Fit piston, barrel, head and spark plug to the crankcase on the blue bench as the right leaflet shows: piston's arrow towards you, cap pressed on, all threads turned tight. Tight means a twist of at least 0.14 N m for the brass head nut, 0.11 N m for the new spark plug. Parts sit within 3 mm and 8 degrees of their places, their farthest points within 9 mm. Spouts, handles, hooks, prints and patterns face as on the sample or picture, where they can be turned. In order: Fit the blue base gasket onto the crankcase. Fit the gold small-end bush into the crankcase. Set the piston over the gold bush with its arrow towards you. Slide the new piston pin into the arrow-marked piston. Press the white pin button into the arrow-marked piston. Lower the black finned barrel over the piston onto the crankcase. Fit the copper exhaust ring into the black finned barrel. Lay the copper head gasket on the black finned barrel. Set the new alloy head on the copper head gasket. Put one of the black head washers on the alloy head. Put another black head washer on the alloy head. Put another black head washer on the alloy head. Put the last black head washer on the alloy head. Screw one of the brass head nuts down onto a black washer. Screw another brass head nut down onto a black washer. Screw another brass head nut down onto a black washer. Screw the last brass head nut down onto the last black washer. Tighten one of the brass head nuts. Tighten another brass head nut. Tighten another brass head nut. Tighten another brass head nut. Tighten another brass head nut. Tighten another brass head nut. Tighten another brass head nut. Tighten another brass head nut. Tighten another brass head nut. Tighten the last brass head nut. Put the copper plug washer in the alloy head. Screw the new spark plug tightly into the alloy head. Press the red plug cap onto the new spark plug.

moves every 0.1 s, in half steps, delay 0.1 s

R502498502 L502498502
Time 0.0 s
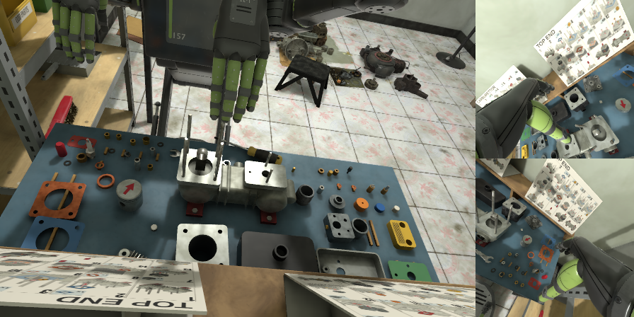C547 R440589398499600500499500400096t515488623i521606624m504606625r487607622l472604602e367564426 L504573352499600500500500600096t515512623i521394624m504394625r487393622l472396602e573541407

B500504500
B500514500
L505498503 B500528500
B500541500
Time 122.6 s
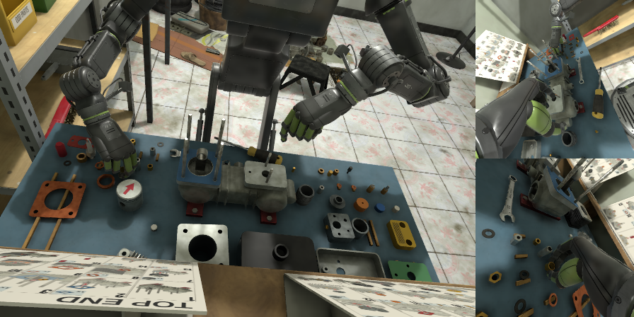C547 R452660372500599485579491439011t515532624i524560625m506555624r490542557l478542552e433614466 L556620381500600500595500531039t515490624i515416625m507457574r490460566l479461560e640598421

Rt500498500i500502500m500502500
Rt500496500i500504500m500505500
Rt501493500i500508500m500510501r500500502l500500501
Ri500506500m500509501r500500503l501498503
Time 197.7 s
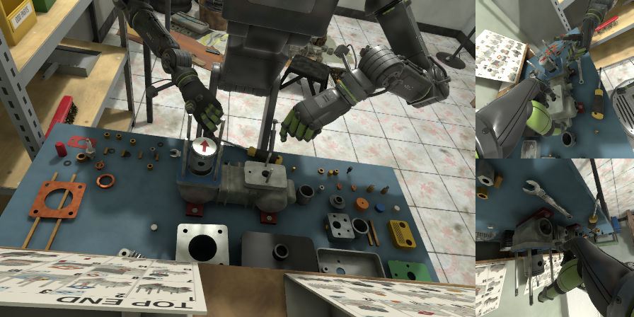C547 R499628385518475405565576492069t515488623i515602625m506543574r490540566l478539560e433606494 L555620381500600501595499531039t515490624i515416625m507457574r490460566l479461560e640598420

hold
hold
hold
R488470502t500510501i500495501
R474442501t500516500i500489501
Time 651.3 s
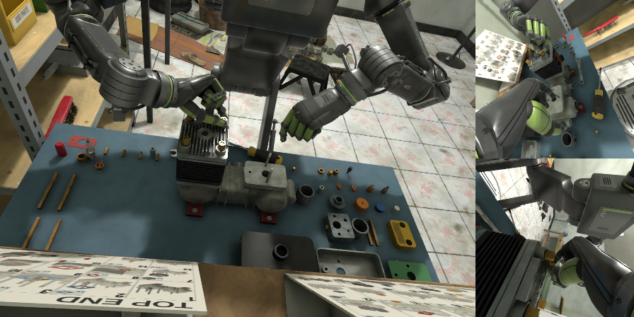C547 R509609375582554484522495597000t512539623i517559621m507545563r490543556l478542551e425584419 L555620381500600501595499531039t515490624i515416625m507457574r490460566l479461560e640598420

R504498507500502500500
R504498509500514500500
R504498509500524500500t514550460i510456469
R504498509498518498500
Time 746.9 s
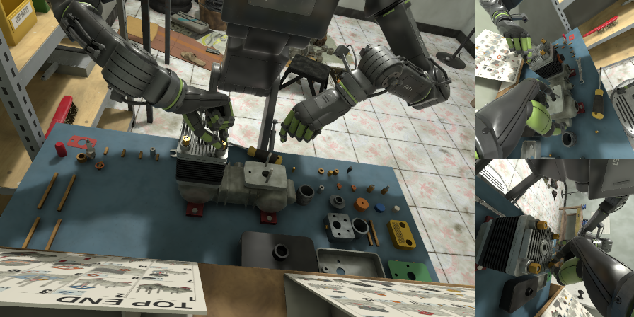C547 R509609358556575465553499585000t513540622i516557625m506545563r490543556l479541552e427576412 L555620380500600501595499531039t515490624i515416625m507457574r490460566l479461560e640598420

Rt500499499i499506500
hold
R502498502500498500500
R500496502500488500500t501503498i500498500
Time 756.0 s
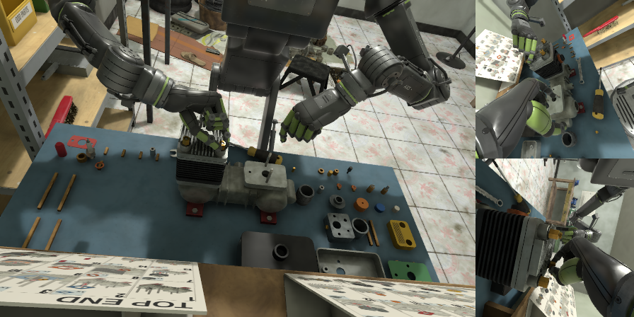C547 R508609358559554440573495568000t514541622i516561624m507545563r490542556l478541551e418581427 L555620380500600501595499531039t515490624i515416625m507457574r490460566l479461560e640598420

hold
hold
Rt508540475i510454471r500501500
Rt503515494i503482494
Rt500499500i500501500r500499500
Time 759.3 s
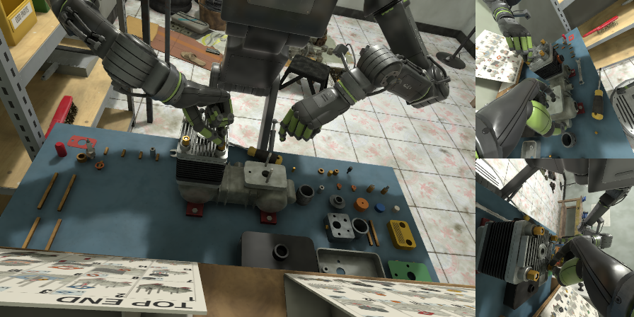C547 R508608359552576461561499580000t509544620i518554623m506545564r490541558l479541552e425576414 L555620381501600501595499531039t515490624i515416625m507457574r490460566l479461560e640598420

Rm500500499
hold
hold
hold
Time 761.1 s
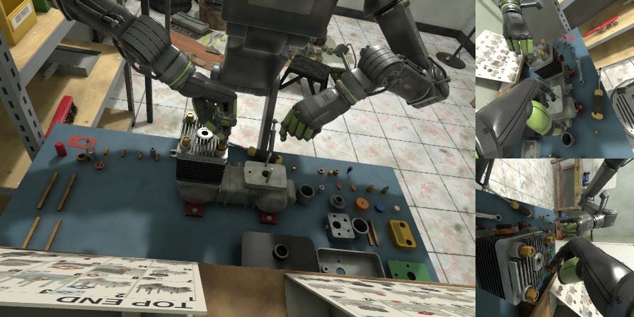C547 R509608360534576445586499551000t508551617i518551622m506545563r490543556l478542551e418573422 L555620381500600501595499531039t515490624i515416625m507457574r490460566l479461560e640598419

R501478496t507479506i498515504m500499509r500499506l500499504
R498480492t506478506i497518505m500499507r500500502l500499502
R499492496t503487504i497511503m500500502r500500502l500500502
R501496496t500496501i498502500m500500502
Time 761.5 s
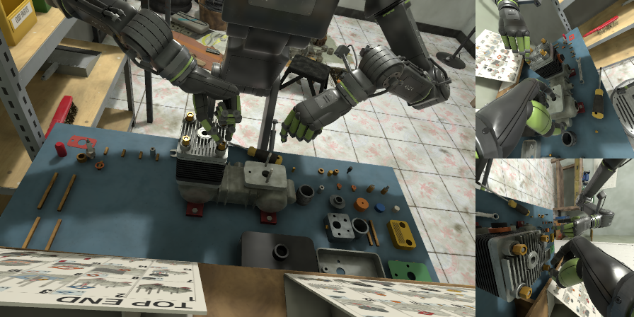C547 R509605359534576444586500551005t515533623i517563625m506543573r490541563l478540556e418572421 L556620380500600501595499531039t515490624i515416625m507457574r490460566l479461560e640598419

R503498495r500500502l500500502
Ri500499500r500500502l500500502
hold
Rr500499501l501500501
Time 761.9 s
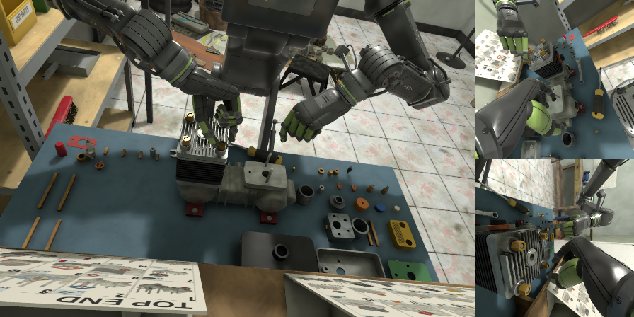C547 R509605358534576444586500551010t515529624i515565626m506543574r490541566l478539559e419572420 L555620380500600501595499531039t515490624i515416625m507457574r490460566l479461560e640598419

hold
Rt500498500i500502500
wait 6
R498500502497492496500
R498502502495484493500
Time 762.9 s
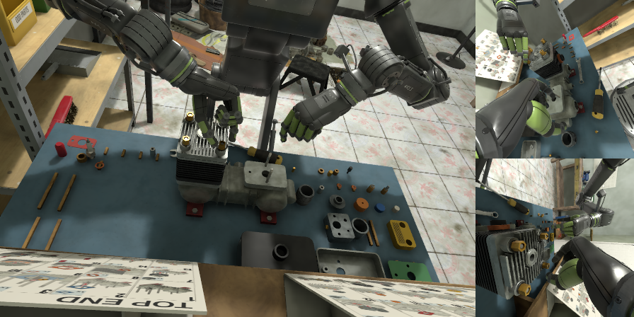C547 R509605358534575444586499552013t515527624i515566626m506544575r490540566l479539560e419573421 L555620380500600501595499531039t515490624i515416625m507457574r490460566l479461560e640598419

R498504500494480491500
R496506501494480491500
R498504500492480491500
R498504502492480491500
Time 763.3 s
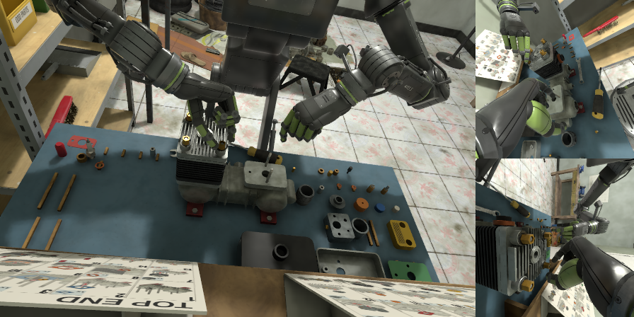C547 R509606358548570447577496564013t515527624i515566626m506544575r490540566l479539560e420577421 L555620380500600501595499531039t515490624i515416625m507457574r490460566l479461560e640598419

R498504502494480491500
R498504502494482491500
R498504500494482491500
R496504501495480493500
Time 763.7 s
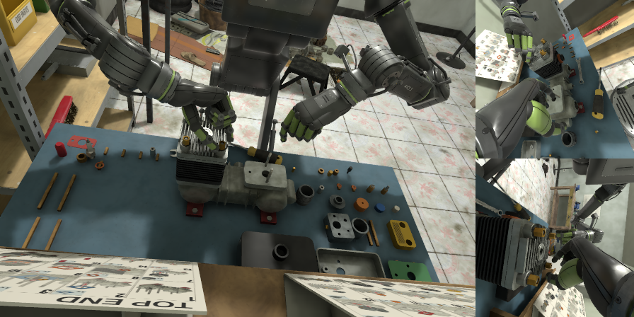C547 R509607358559564451568495574013t515527624i515566626m506544575r490540566l479539560e421579421 L555620380500600501595499531039t515490624i515416625m507457574r490460566l479461560e640598419

R496504501493480493500
R498504502492480491500
R498504500494480491500
R500504500495482493500e513504485
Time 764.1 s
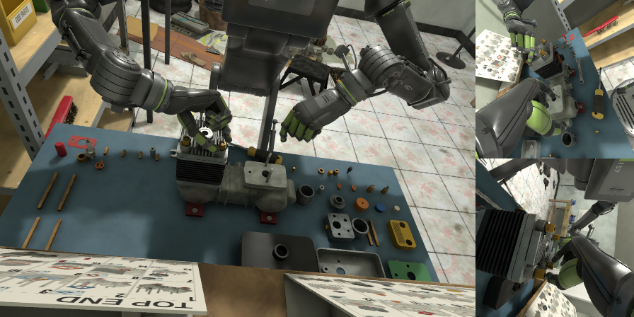C547 R508608358571557459553495584013t515527624i515566626m506544575r490540566l479539560e425583419 L555620380500600501595499531039t515490624i515416625m507457574r490460566l479461560e640598419

R500502502497490496500
hold
R500498502500500500500
hold
Rt500506500i500494500
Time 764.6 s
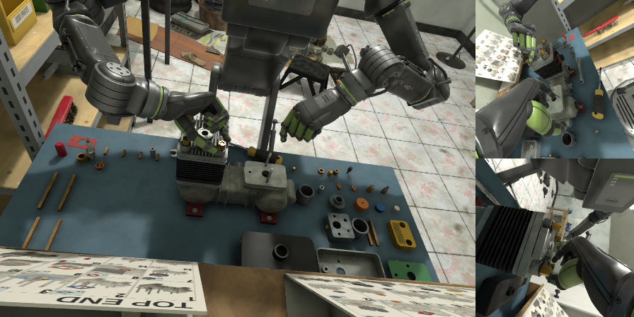C547 R508609358575554462548495588013t515527624i515566626m506544575r490540566l479539560e425583417 L555620380500600501595499531039t515490624i515416625m507457574r490460566l479461560e640598419

R502500502
Rt500505500i500494500
R502500502t500505500i501494500
Rt500505500i501494500
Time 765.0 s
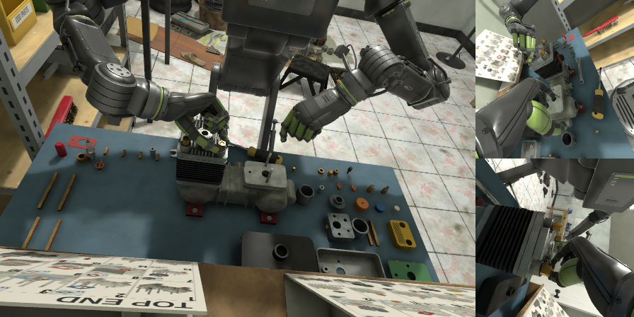C547 R508609358575554462548495588003t515533625i516560626m506544575r490540566l479539560e425583417 L555620380500600501595499531039t515490624i515416625m507457574r490460566l479461560e640598419

Rt500503500i500498499
Rt503523491i505475489m500500498r500500498l500500499
Rt507543474i510457471m500500497r500500497l500500497
Rt510554457i514448453m500500497r500500497
Rm500500497r500500497l501501497
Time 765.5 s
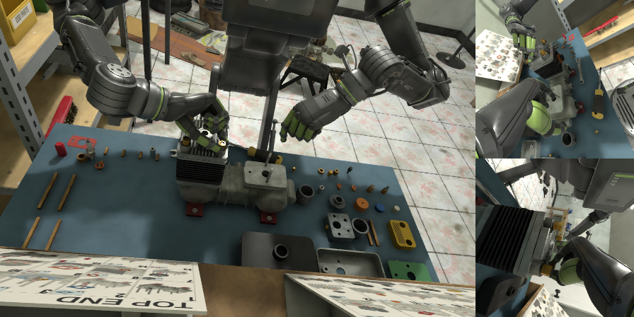C547 R509609358575554462548495588000t515537624i516558626m506544572r490540564l479539558e426583417 L555620380500600501595499531039t515490624i515416625m507457574r490460566l479461560e640598419

Rt510551460i515446452m500500497r500500497
Rt510547463i515443452m500500497r500500497l501501498
R504494511500502500500t510546464i516442451m500500497r500500497l500500498
R505496513500518500500
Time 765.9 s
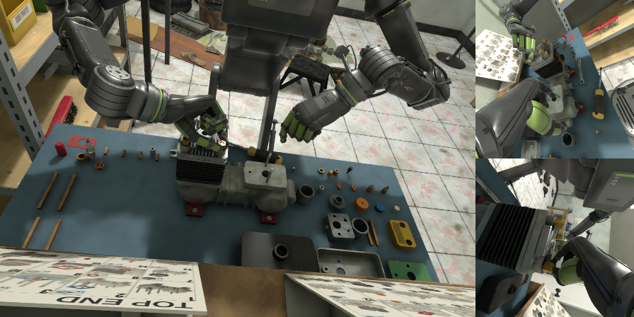C547 R508609357575554462548495588000t515542622i515562625m507544569r490540561l479540555e426583417 L555620380500600501595499531039t515490624i515416625m507457574r490460566l479461560e640598419

R507496515500536500500m500500497r500501497l500500498
R507496517500546500500
R507496515500544500500i515443452m500500497l500501498
R506494511500528498500
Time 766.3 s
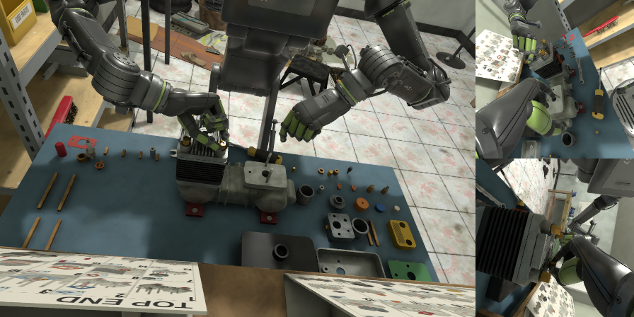C547 R508609358562554443570495571000t513540623i516561624m507544565r490541557l479540552e418582427 L555620380500600501595499531039t515490624i515416625m507457574r490460566l479461560e640598420

Ri515445454m500501498r500501499l500501499
hold
R504494507498500500500
Rt512547463r499502499
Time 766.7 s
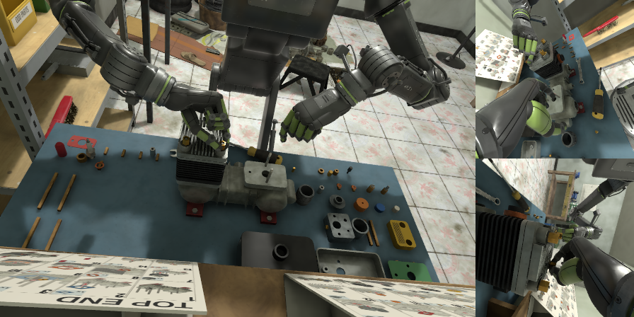C547 R508609358558554439575494565000t513541622i516560624m507545563r490542556l478542551e418582428 L555620380500600501595499531039t515490624i515416625m507457574r490460566l479461560e640598420

R504494509
R504494511500508500500
R505494513500514500500
R503494514500510500500
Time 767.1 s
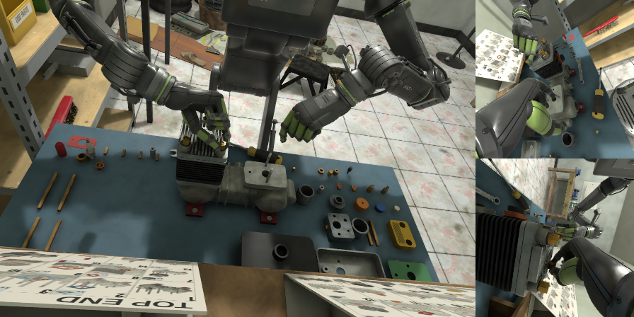C547 R508610358555554436578494563000t512541622i516560624m507545563r489543556l478542551e417582429 L555620380500600501595499531039t515490624i515416625m507457574r490460566l479461560e640598420

R502494512500504500500
hold
hold
R505494513498510500500
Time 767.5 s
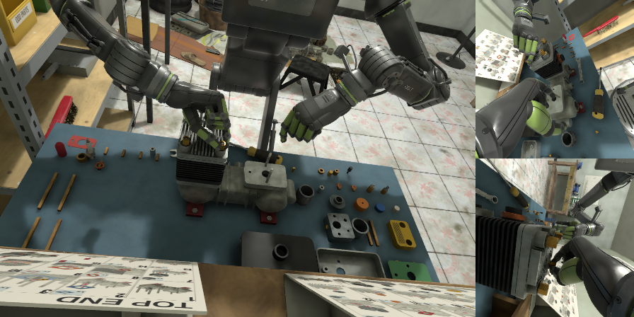C547 R508609358553554435580494560000t512542622i516560624m507545563r489544556l478542551e416581430 L555620380500600501595499531039t515490624i515416625m507457574r490460566l479461560e640598420

R505494513498518500500e488482511
R503494514500512500500
Rt514547463
hold
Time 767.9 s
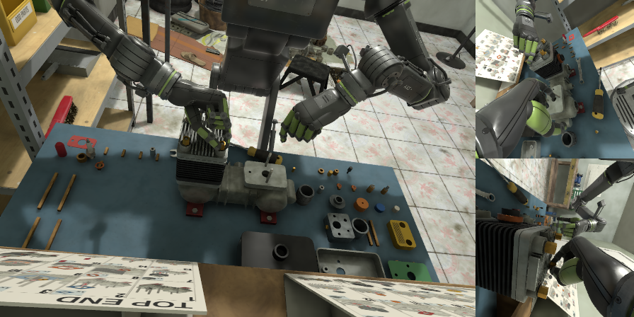C547 R508610358548554431584494553000t512541622i516561624m507545563r489544556l478542551e415579431 L555620380500600501595499531039t515490624i515416625m507457574r490460566l479461560e640598420

R502494512
Rt512540474i511453470
Rt504515494i503481494
Rt500499500i500501500
Rt500500499i499505500
R499496506t501499499i500507500
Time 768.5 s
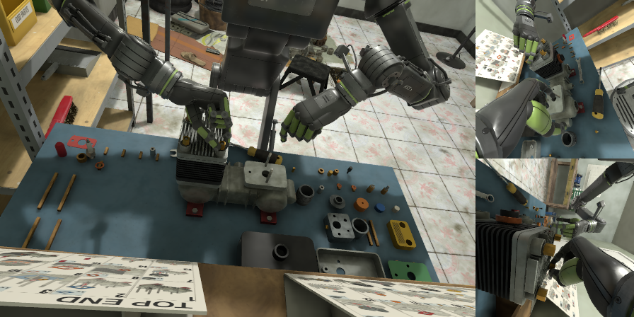C547 R509609359548554431584494553003t511535624i516560625m507545563r489544556l478542551e414579432 L556620380500600501595499531039t515490624i515416625m507457574r490460566l479461560e640598420

Rt502491500i499510501m500498503r500498504l501498502
Rt504489500i500505501m500499507r501497506l500498505
Ri499500500m500498507r501497505l500498505
Rt502498501i500498500m500500506r500499505l500499502
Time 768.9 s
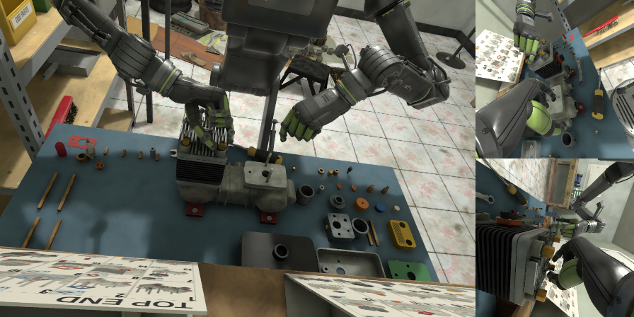C547 R508609360548554431584494553015t514526624i515569625m507543568r490541560l478540555e414579432 L555620381500600501595499531039t515490624i515416625m507457574r490460566l479461560e640598419

Rt500501501m500500504r500500504l501500502
R502498500m499501503r500500504l501500503
Rt500501500l501500503
R504498499
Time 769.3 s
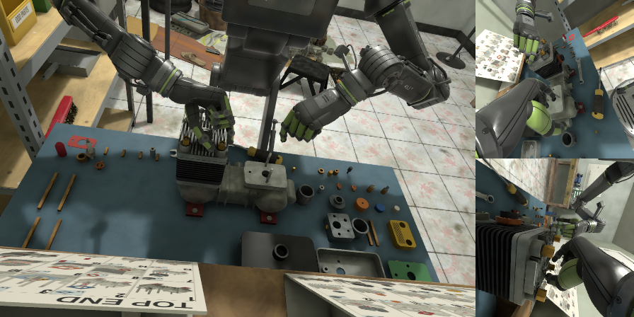C547 R509609359547554430584494553015t515525624i516568625m507543573r490540565l479539558e414579432 L555620380500600501595499531039t515490624i515416625m507457574r490460566l479461560e640598419

Ri499500500m500500501
R502496502
R500490502
R500482502
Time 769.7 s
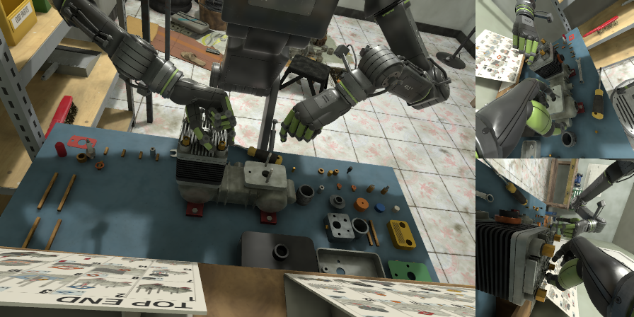C547 R509609359547554431584494553015t515526624i515568625m506543574r490540566l479539559e415579431 L555620380500600501595499531039t515490624i515416625m507457574r490460566l479461560e640598419

R500478502
R500476502
hold
R502494502
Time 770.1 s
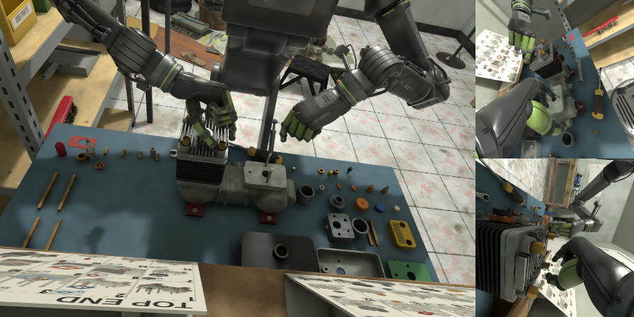C547 R509605359547554431584494553015t515526624i515568625m506543574r490540566l479539559e414577431 L555620380500600501595499531039t515490624i515416625m507457574r490460566l479461560e640598419

hold
hold
R495488505500490500500t500501500i500499500
R488480511500478500500t501510498i501490498m500500499r500500499l500500499
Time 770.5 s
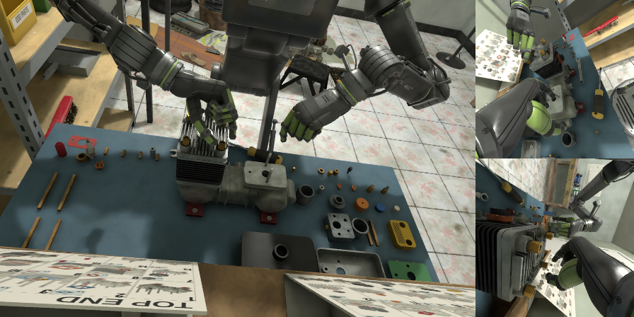C547 R509605359548554431584494554015t515526624i515568625m506543574r490540566l479539559e414577431 L555620380500600501595499531039t515490624i515416625m507457574r490460566l479461560e640598419

R479474516500464500500t500501500i500499500m500501500r499500500l500500501
R474470521500454500500t501513497i502487497m500500499r500500499l500500499
R470470524500450500500t499497501i499503501m500500501r500500501l500500501
R467478527500448500500i499504501e513492471
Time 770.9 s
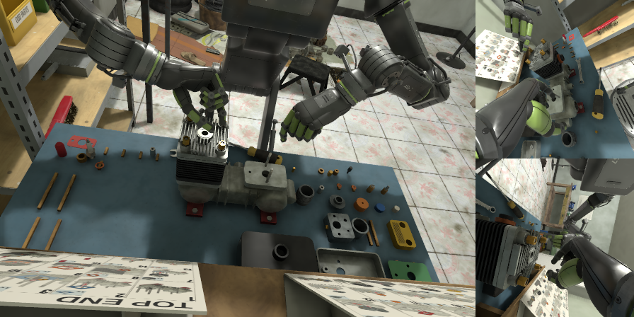C547 R504599363566554447565494576001t516535623i516558624m506544574r490540566l479539559e415577429 L555620380500600501595499531039t515490624i515416625m507457574r490460566l479461560e640598419

R467488527500450500500
R467498527500452502500
R469510529500450502500
R471518526500448500500
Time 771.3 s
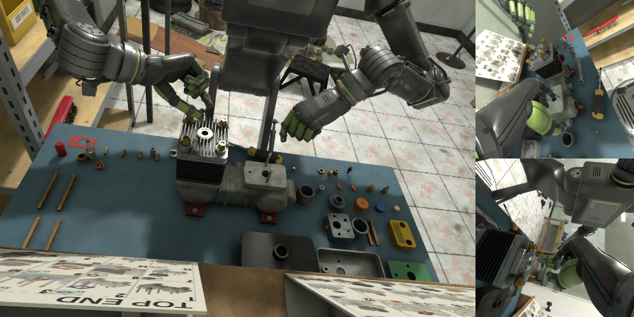C547 R496598371582553479528495596011t514528624i515565625m506544575r490540567l479539560e419577422 L555620380500600501595499531039t515490624i515416625m507457574r490460566l479461560e640598420

R474524521500452502500
R481526518500458502500
R488522513500468502500
R492518510500478502500
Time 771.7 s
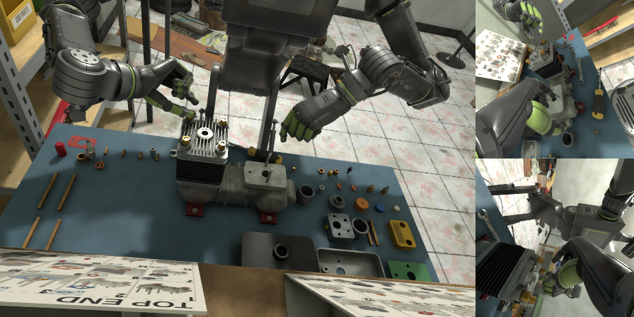C547 R491603375584553505497495600011t514528624i515565625m506544575r490540567l479539560e426580415 L555620380500600501595499531039t515490624i515416625m507457574r490460566l479461560e640598420

R495508507500488502500
hold
hold
hold
R502498502
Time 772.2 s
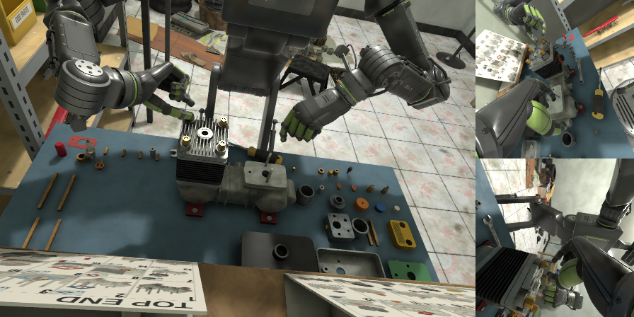C547 R490604375584554509492495600011t514528624i515565625m506544575r490540567l479539560e427580414 L555620380500600501595499531039t515490624i515416625m507457574r490460566l479461560e640598420

hold
R504498501
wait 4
R501500504498500500500
R501508504
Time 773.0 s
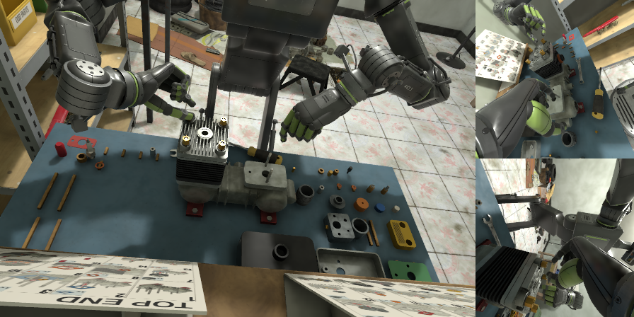C547 R490604375584554509492495600011t514528624i515565625m506544575r490540567l479539560e427580414 L555620380500600501595499531039t515490624i515416625m507457574r490460566l479461560e640598420

R500516502
R500518502e504502497
R500516502e502500498
R500510502
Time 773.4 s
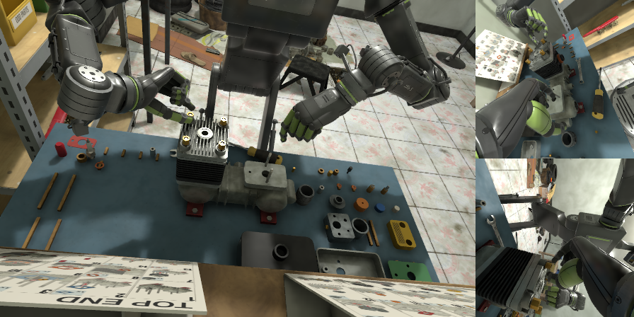C547 R490608375584554509492496600011t514528624i515565625m506544575r490540567l479539560e427581414 L555620380500600501595499531039t515490624i515416625m507457574r490460566l479461560e640598420

R500502502500500500500
hold
hold
Rt501506500i501495500
hold
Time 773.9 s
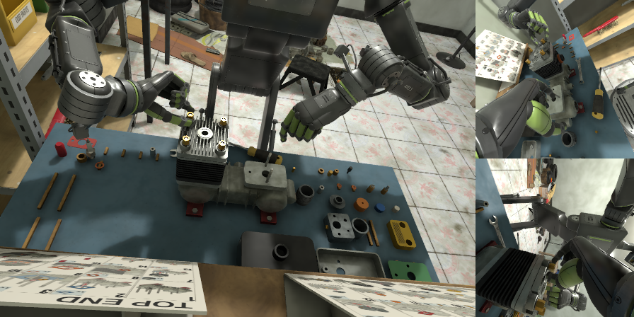C547 R490609375584554509492495600011t514528624i515565625m506544575r490540567l479539560e427581414 L555620380500600501595499531039t515490624i515416625m507457574r490460566l479461560e640598419

Rt500506500i500495500
Rt500505500i500495500
Rt500505500
Rt502522491i504478490m500500498r500500498l500500498
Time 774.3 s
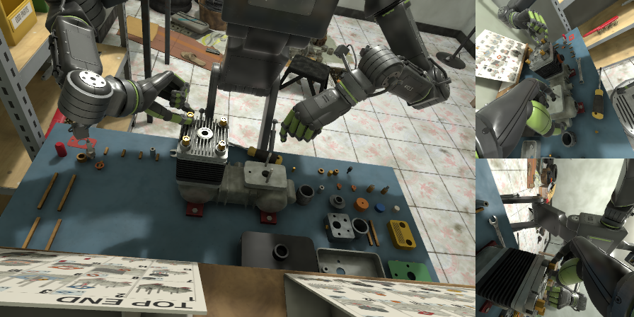C547 R490609375584554509492495600002t515534625i515560626m506544575r490540567l479539560e427581414 L555620380500600501595499531039t515490624i515416625m507457574r490460566l479461560e640598419

Rt506542474i509459473m500500497r500500497
Rt510554456i514450454m500500497r500500497l501500497
Rt510553458i513451456m500500497r500500497
Ri513449456m500500497r500500497l501501497
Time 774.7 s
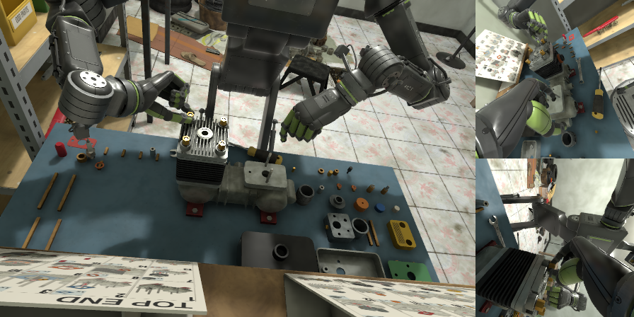C547 R491609375584554509493496600000t515539623i516559624m506544572r490540564l479539557e427581414 L556620380500600501595499531039t515490624i515416625m507457574r490460566l479461560e640598420

Rt510549461i514447456m500500497r500500497
R498496511500502500500t510547463i514445455m500500497r500500497l500500498
R496496513500514500500m500500497r500500497l500500498
R497496515500530500500
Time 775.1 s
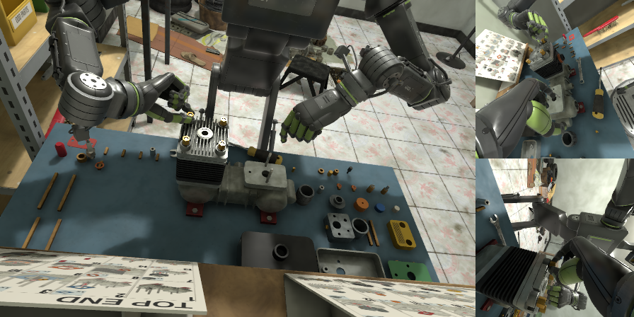C547 R491609374584554507495496600000t515541622i516562624m507544568r490540560l479540554e426581416 L556620380500600501595499531039t515490624i515416625m507457574r490460566l479461560e640598420

R497496515500536500500m500500497r500501498l500501498
R499496515500536500500
R498496513500522500500
Rt511549462i514446457m500501498r500501499l500501499
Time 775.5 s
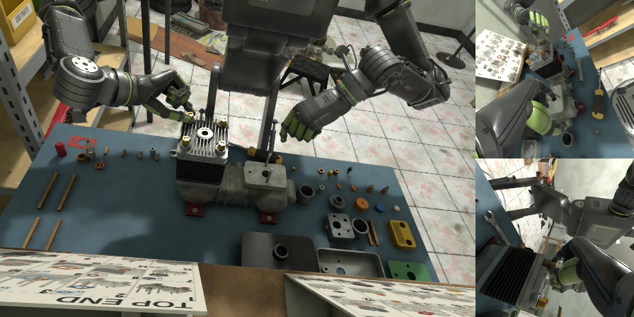C547 R491609375583554488517496598000t514540622i516561624m507544565r490540558l479541552e420581424 L555620380500600501595499531039t515490624i515416625m507457574r490460566l479461560e640598420

R500494508502502498500
hold
R500496510500500500500r499501499
hold
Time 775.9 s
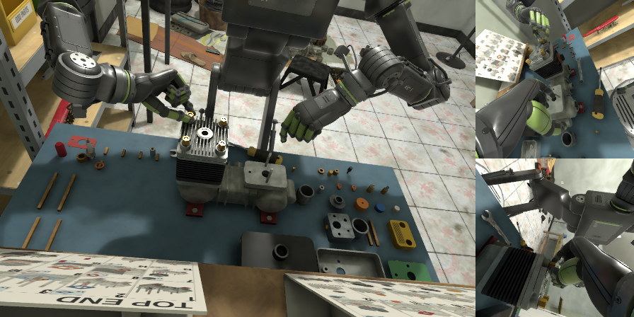C547 R491609375583554485521495598000t514540623i516561623m507545563r490542557l478542551e419581425 L555620380500600501595499531039t515490624i515416625m507457574r490460566l479461560e640598420

R500494510500502500500
R498494513500518500500
R499496515500534500500
R499494515500526500500
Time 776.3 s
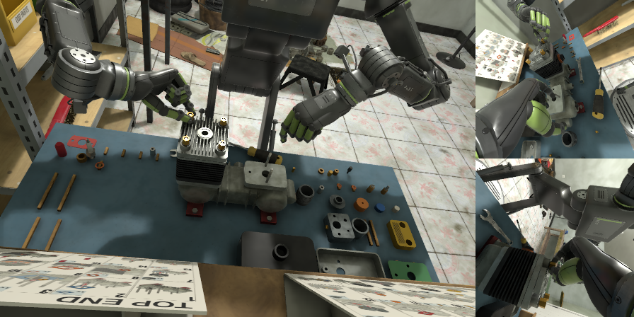C547 R491609375581554477530495595000t514540623i516561623m507545563r490542556l478542551e417580428 L555620380500600501595499531039t515490624i515416625m507457574r490460566l479461560e640598420

Re489488514
hold
hold
R500496512500518500500
